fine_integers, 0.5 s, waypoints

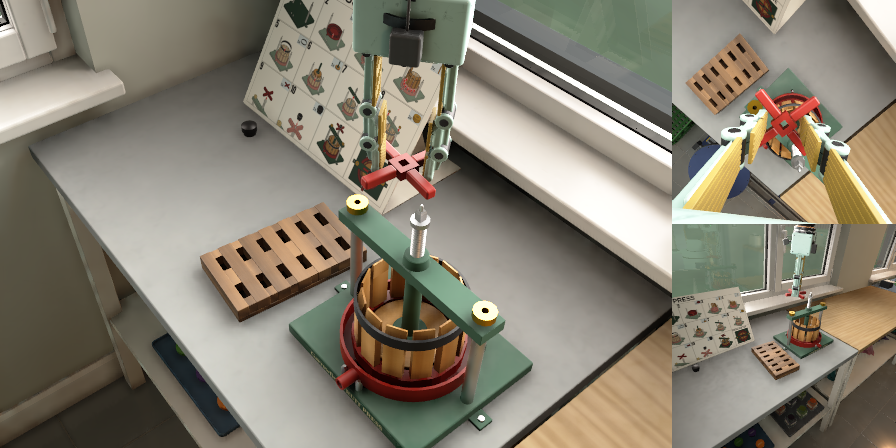R 836 103 304, 1 1 -100, 60 -80 -1, 51. Base. Camera 319 -409 906, 44 55 -71, 78 -63 -1
83618,10338,30383,-29682,-9967,-240,5066,0,0,0

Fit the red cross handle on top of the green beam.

81923,5069,32548,-29188,-11741,-27,3632,-1,-11,-6
